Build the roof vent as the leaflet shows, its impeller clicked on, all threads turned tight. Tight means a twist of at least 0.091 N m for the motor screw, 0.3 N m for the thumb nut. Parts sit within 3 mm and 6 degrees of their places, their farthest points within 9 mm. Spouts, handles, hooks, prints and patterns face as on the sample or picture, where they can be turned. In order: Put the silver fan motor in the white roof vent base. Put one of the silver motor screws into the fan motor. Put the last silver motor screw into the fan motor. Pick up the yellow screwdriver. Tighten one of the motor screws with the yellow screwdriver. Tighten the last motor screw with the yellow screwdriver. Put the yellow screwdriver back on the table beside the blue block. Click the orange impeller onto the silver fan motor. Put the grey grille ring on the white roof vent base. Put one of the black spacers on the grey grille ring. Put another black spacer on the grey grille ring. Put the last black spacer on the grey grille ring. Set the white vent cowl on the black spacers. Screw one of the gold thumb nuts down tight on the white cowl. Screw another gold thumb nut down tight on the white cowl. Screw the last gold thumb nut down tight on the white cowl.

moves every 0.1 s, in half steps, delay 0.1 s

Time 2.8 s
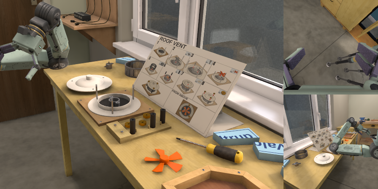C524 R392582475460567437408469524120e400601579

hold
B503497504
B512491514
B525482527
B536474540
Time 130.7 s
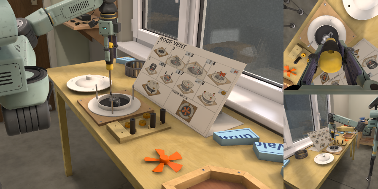C524 R466587544500600500537500593035e395557498

R500506500500606500500
R499506498500606500500e498502501
R499506498500606500500e497496499
R498506501500604500500
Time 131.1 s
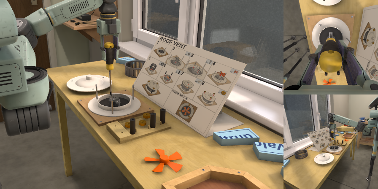C524 R466587543500600501592500539035e395557498

R498506501498604501500e498504501
R498506501498604501500e499496498
R498506501500606500500
R498506501498604501500e501504502
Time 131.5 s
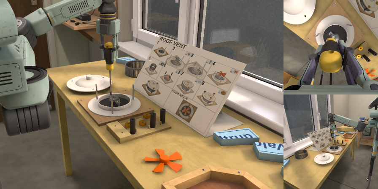C524 R466587543500600500596500472035e394557497

R501506502498606501500e502496499
R501506502499606503500
R501506502500606500500e501504502
R499506503500606500500e497498499
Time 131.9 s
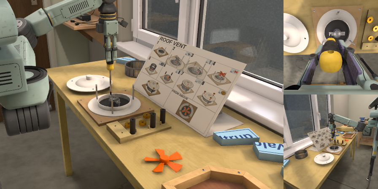C524 R466587544500600500540500408035e395557498

R499506503500608500500
R501506502500606500500e501502502
R501506502501604502500e501494497
R501506502501604502500
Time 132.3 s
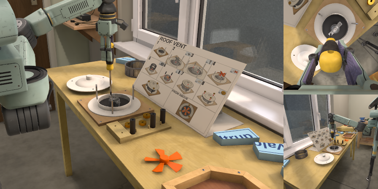C524 R466587544501600500463500407035e394557498

R501506502500608500500e503502503
R501506502498606501500e502494499
R503506501501606502500
R502506499501606502500e504510505
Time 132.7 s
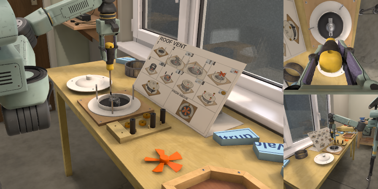C524 R466587544501600500413501451035e395557498

R503506501500608500500e502498499
R500506500498608501500
R502506499500606500500
R502506499500608500500
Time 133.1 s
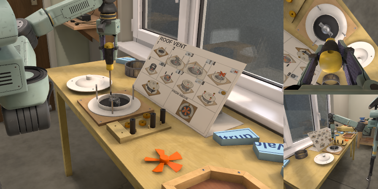C524 R466587544500600500407500537035e395558498

R502506499500598500500
R500506500500564500500
hold
hold
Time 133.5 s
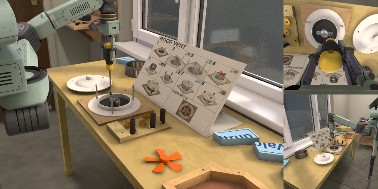C524 R466587544500600500442500581035e396561500

hold
R500494500
R500484500500492500500
R500484500500456500500
R500492500500414500500e499474490
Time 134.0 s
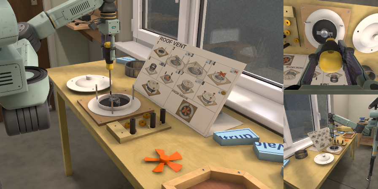C524 R466586544500600500442500581035e396561499

R499500503500396500500
R498500501500392500500
R498500501500392500500
R498500501500390500500
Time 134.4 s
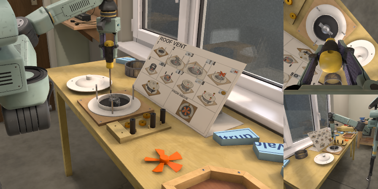C524 R466585544500600500402500522035e396556497

R498500501500390500500e498488494
R499500498500392500500e497500499
R499500498500390500500e498504501
R499500498500394500500e498502501
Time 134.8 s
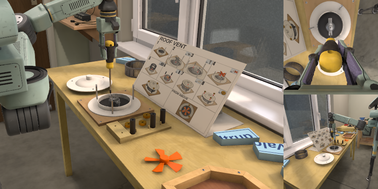C524 R466585544500600500418500442035e395553496

R499500498500390500500e497498499
R499500498500388500500e497500499
R500500500500390500500e497502499
R500500500500392500500e497502499
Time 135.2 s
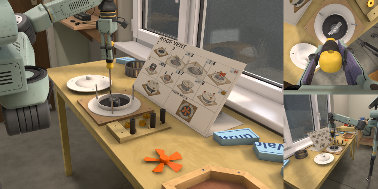C524 R466585544500600500486500401035e395553496

R499500498500390500500e497498497
R499500498500390500500e497500499
R502500499500392500500e500502500
R502500499500392500500e500502500
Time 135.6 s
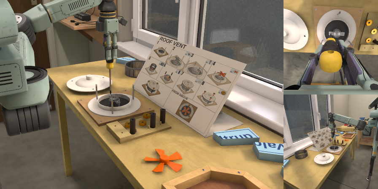C524 R466585543500600500563500422035e395553496

R502500499500392500500e500498500
R502500499500392500500e500498500
R500502500500392500500e501502502
R500502500500392500500e503502501
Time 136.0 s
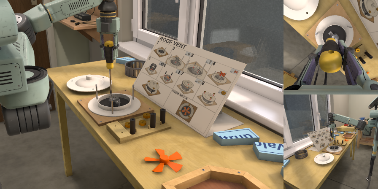C524 R466585543500600500600500492035e395553496

R502500499500390500500e502498499
R503500501500398500500e503500501
R501508502500436500500
R500514500500484500500e495498497
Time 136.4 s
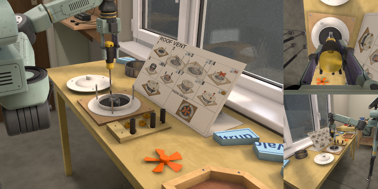C524 R466586544500600500575500566035e395553496

R499510498500542500500e496504501
R499506498500586500500
R498506501498606501500
R498506501498608501500
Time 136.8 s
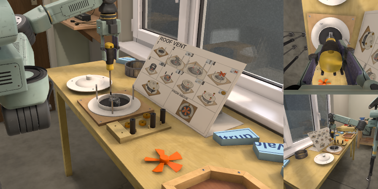C524 R466587543500600501588500547035e394555496

R498506501500608500500e497512503
R498506501500610500500e497502499
R498506501498610501500
R498506501498612501500e498504501
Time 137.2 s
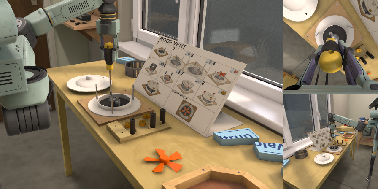C524 R466587543500600500595500470035e394557497

R498506501500610500500e497496499
R498506501500612500500
R501506502499612503500e503504501
R501506502499610503500e502496499
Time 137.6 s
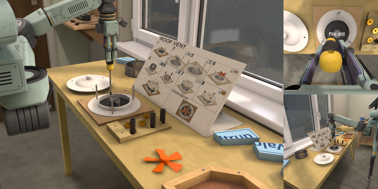C524 R466587543501600501543500410035e394558498

R501506502498612501500
R499506503500612500500e501504502
R501506502500610500500e499496498
R501506502500608500500
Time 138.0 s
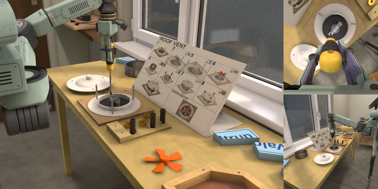C524 R466587544500600500463500407035e394558498

R503506501501610502500e503502501
R503506501500610500500e502496499
R503506501500612500500
R503506501500610500500e501502502
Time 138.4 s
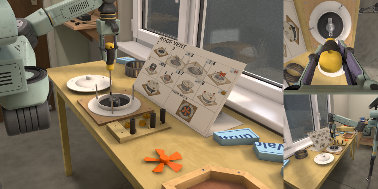C524 R466587544500600500412500453035e395557498

R503506501500612500500e499496498
R500506500500610500500
R502506499500612500500
R502506499500604500500
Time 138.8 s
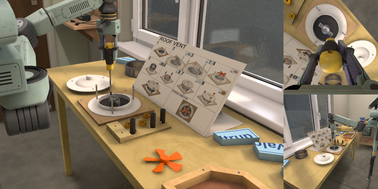C524 R466587544500600500405500532035e395558498

R500506500500566500500
R500506500500524500500
hold
hold
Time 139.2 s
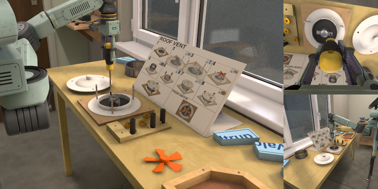C524 R466587544500600500439500579035e396561499

R500494500
R500484500500494500500
R500484500500456500500
R498492501500414500500
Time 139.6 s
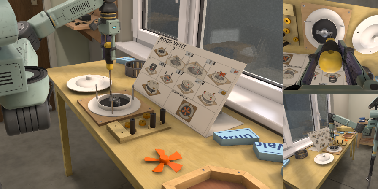C524 R466586544500600500438500578035e396560499

R499500503500396500500
R498500501500392500500e496474487
R498500501500390500500
R497500499499390498500
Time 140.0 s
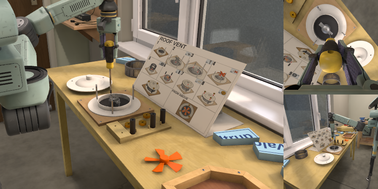C524 R466585544500600500402500519035e396555497

R497500499499392498500e497494497
R498500501500390500500e498500501
R500500500500392500500e501502502
R499500498500390500500e501504502
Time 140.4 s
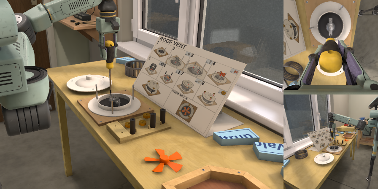C524 R466585544500600500419500441035e395553496

R499500498500392500500e497502499
R499500498500392500500e498502501
R499500498500390500500e500498500
R500502500500392500500e501502502
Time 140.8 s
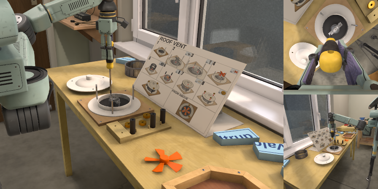C524 R466585544500600500478500402035e395553496

R500500500500392500500e501504502
R501500497500392500500
R501500497500388500500e499496498
R502500499500392500500e501504502
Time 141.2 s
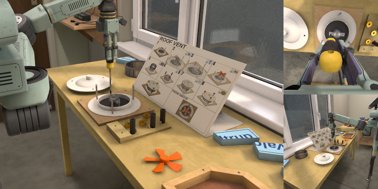C524 R466586544500600500565500424035e395553496

R502502499500394500500e501506504
R502500499500390500500
R502500499500392500500e499496498
R500500500500392500500e501504502
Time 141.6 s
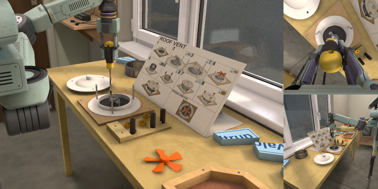C524 R466586543500600500600500496035e395553496

R501502502500392500500e501504502
R501500502500398500500e502498499
R502506499500438500500
R500514500500484500500
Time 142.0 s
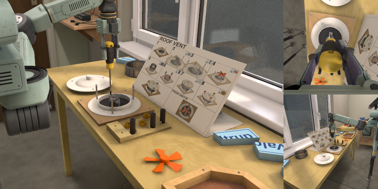C524 R466586544500600500573500568035e395553496

R498512501500542500500e496506501
R497506499500586500500e497512505
R497506499500606500500
R498506501500610500500
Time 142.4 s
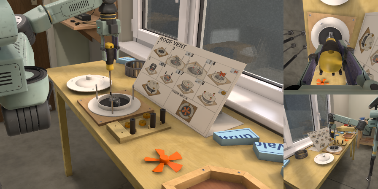C524 R466587543500600500586500551035e394554496

R498506501498612501500
R498506501498610501500e501502502
R498506501500610500500
R498506501500610500500
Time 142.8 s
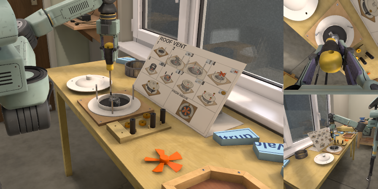C524 R466587543500600500596500471035e394557498

R501506502501612502500e502498499
R501506502499612503500
R499506503500610500500e498504501
R499506503498610501500e496494495
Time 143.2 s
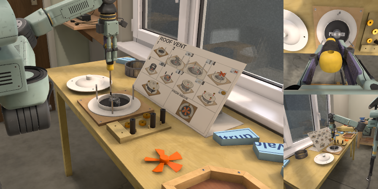C524 R466587543500600500554500416035e394558498

R499506503500612500500
R501506502501614502500e501508504
R501506502501610502500e502496499
R501506502498610501500
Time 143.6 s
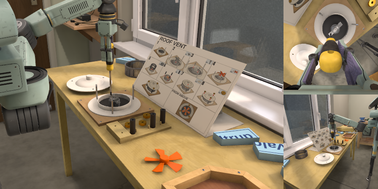C524 R465587544501600500475501403035e394558498

R501506502498612501500e503506503
R503506501501612502500e501494497
R503506501501612502500
R503506501500610500500e501508504
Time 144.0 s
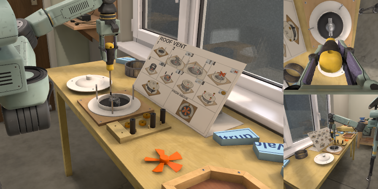C524 R466587544500600500407500462035e395557498

R503506501500610500500e499494498
R502506499500612500500
R502506499500614500500
R502506499500604500500
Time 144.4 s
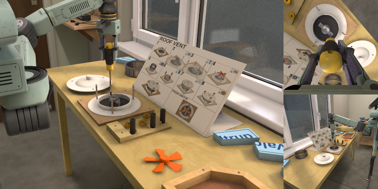C524 R466587544500600500409500541035e395558498

R500506500500564500500
R500506500500524500500
hold
hold
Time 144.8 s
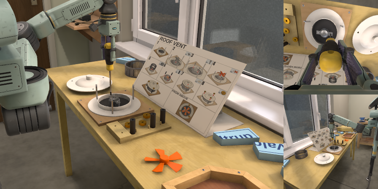C524 R466587544500600500439500579035e396561499

R500494500
R500484500498492501500
R500484500500454500500
R498492501500414500500e496474489
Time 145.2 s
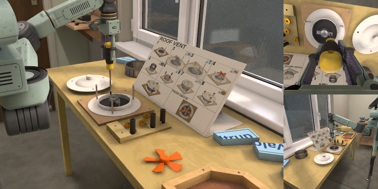C524 R466586544500600500438500578035e396560499

R498500501500394500500
R499500503500390500500
R498500501500392500500
R498500501500392500500e495488491
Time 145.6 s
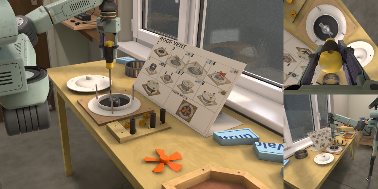C524 R466585544500600500404500528035e396555497

R497500499500392500500e497498497
R500500500500392500500e499506503
R500500500500390500500
R499500498500394500500e497498499
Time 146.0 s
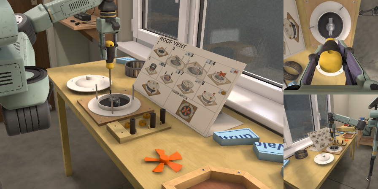C524 R466585544500600500414500448035e395553496

R499500498500390500500e496506499
R499502498500392500500e497504499
R499500498500390500500e498502501
R499498498500390500500e498500501
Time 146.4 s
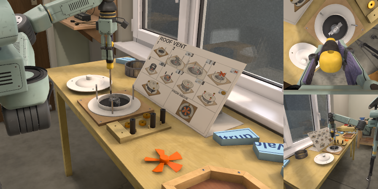C524 R466586544500600500488500401035e395553496

R500500500500390500500e500500500
R500502500500390500500e500502500
R501500497500390500500e500502500
R501500497500390500500e500498500
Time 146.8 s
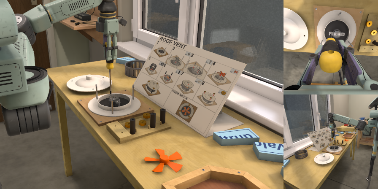C524 R466586544500600500565500424035e395554496

R502500499500390500500e500498500
R502500499500390500500e503500501
R502500499500390500500
R500500500500390500500e502496499
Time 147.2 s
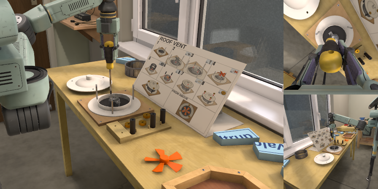C524 R466586543500600500599500485035e395554496

R500500500500392500500e501504504
R501504502500398500500
R503508501500436500500
R500512500500484500500
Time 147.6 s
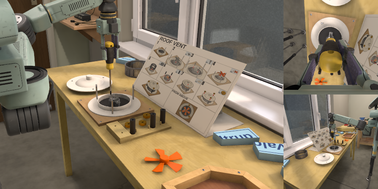C524 R466586544500600500573500568035e395553496

R499512498500542500500
R497506499500586500500
R498506501498606501500
R498506501498612501500
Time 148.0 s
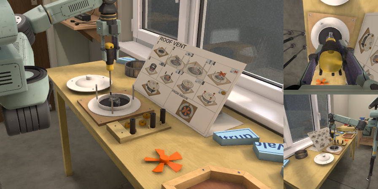C524 R466587543500600501586499551035e394554496

R498506501498610501500
R498506501500610500500e499506503
R498506501500612500500e497496497
R498506501500610500500
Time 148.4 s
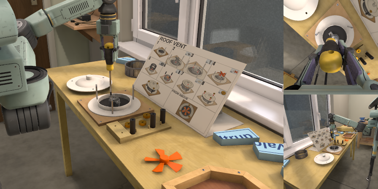C524 R466587543500600500598500482035e394558498

R499506503499610503500e500502500
R499506503499612503500e502496499
R499506503500610500500
R499506503500612500500e500498500
